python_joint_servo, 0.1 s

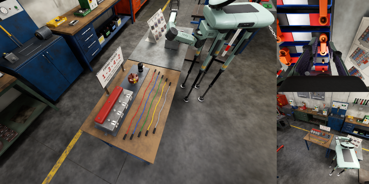R joints -22 112 69 122 60 95 6, 483 -259 124, 0 0 -100, 94 -35 0, 28. Torso joints 607. Base. Camera 765 1218 947, 9 -57 -82, -100 -5 -7
arm.servo_j([-0.392, 1.959, 1.208, 2.121, 1.055, 1.653, 0.101])
arm.gripper.move(0.028)
torso.move(0.607)
base.move(0.000, 0.000, 0.000)

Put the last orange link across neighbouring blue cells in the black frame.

arm.servo_j([-0.395, 1.984, 1.163, 2.089, 1.012, 1.687, 0.110])
